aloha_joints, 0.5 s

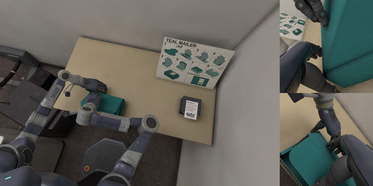R joints 10 70 -78 108 42 -95 67, 412 52 992, -6 -2 -100, 94 33 -6, 94, tips 15 -8 124, 21 103 125, 4 99 125, -12 96 122, -27 95 107. L joints 33 46 -51 69 81 -83 -70, 527 98 893, 2 -21 -98, -8 97 -21, 96, tips 15 10 124, 21 -104 125, 4 -104 125, -13 -104 122, -28 -101 104. Torso joints 600. Base. Camera 263 -257 1883, 31 7 -95, 23 -97 0
[0.575, 0.803, -0.883, 1.205, 1.409, -1.443, -1.220, 1.00, 0.015, 0.010, 0.124, 0.021, -0.104, 0.125, 0.004, -0.104, 0.125, -0.013, -0.104, 0.122, -0.028, -0.101, 0.104, 0.183, 1.222, -1.362, 1.885, 0.726, -1.665, 1.171, 0.98, 0.015, -0.008, 0.124, 0.021, 0.103, 0.125, 0.004, 0.099, 0.125, -0.012, 0.096, 0.122, -0.027, 0.095, 0.107, 0.600, 0.000, 0.000, 0.000]

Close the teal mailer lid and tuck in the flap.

[0.574, 0.804, -0.883, 1.205, 1.408, -1.444, -1.223, 1.00, 0.015, 0.010, 0.124, 0.021, -0.104, 0.125, 0.004, -0.103, 0.125, -0.013, -0.104, 0.122, -0.028, -0.103, 0.103, 0.242, 1.168, -1.494, 1.946, 0.533, -1.565, 1.229, 1.00, 0.015, -0.010, 0.124, 0.021, 0.104, 0.125, 0.004, 0.104, 0.125, -0.012, 0.104, 0.122, -0.028, 0.103, 0.103, 0.600, 0.000, 0.000, 0.000]
